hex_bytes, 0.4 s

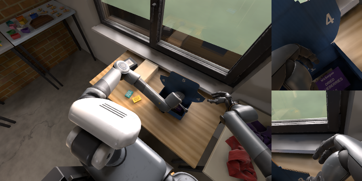R 425 717 356, -52 74 43, 74 14 65, 40, tips 17 18 123, 26 75 124, 6 75 124, -15 75 121. L 249 845 392, 1 100 0, -62 0 -79, 72, tips 17 -3 124, 28 -91 125, 6 -91 125, -17 -92 121. Base. Camera 1672, -6 85 52, 100 7 0

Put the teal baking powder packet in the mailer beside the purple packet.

80080080080080080095880080080080080080080080080080080080045995A6F07FA7F07A611C8008298008047DE8028007D28008017D9802800800800
